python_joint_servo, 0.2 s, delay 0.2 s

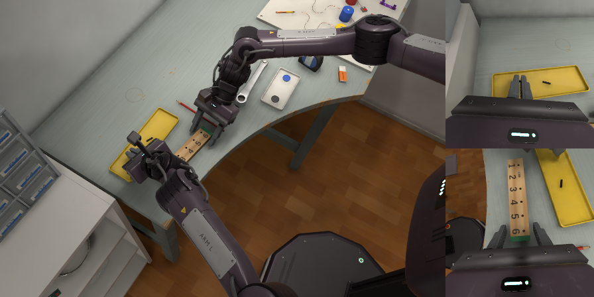R joints 60 32 -71 55 -59 9 -152, 616 -141 17, 14 56 -82, 97 -25 0, 57. L joints 56 7 -69 45 -16 -27 -113, 756 3 37, 72 -23 -66, -31 -95 0, 4. Torso joints 753. Camera 421 311 893, 13 -44 -89, -91 -41 7
right.servo_j([1.045, 0.558, -1.231, 0.954, -1.037, 0.159, -2.645])
right.gripper.move(0.057)
left.servo_j([0.973, 0.129, -1.212, 0.780, -0.285, -0.464, -1.965])
left.gripper.move(0.004)
torso.move(0.753)

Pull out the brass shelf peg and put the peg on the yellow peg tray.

left.servo_j([0.970, 0.124, -1.216, 0.769, -0.277, -0.456, -1.967])
left.gripper.move(0.000)
